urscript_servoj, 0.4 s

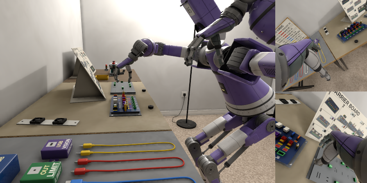R joints 132 43 -90 104 -118 75 -115, 608 -129 98, 1 0 -100, 100 0 1, 54, tips 15 8 124, 23 78 126, 6 75 125, -10 40 66. L joints 148 97 -61 127 100 -100 31, 348 368 259, 0 0 -100, -100 0 0, 96, tips 15 12 123, 21 -106 124, 4 -106 125, -13 -107 122. Torso joints 281. Base. Camera 633 942 317, -10 -96 -26, -99 10 1
servoj([2.3023, 0.7423, -1.5770, 1.8121, -2.0572, 1.3173, -2.0048]) # right
rq_move(112) # right
set_thumb([0.015, 0.008, 0.124]) # right
set_index([0.023, 0.078, 0.126]) # right
set_middle([0.006, 0.075, 0.125]) # right
set_ring([-0.010, 0.040, 0.066]) # right
servoj([2.5809, 1.6958, -1.0709, 2.2202, 1.7492, -1.7482, 0.5465]) # left
rq_move(0) # left
set_thumb([0.015, 0.012, 0.123]) # left
set_index([0.021, -0.106, 0.124]) # left
set_middle([0.004, -0.106, 0.125]) # left
set_ring([-0.013, -0.107, 0.122]) # left
set_torso([0.281])
set_base([0.000, 0.000, 0.0000])

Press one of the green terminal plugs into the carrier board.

servoj([2.2619, 0.9644, -1.5635, 1.8232, -2.0179, 1.2121, -2.2080]) # right
rq_move(158) # right
set_thumb([0.016, 0.018, 0.124]) # right
set_index([0.023, 0.071, 0.125]) # right
set_middle([0.006, 0.071, 0.125]) # right
set_ring([-0.010, 0.040, 0.065]) # right
servoj([2.5809, 1.6951, -1.0707, 2.2204, 1.7484, -1.7493, 0.5468]) # left
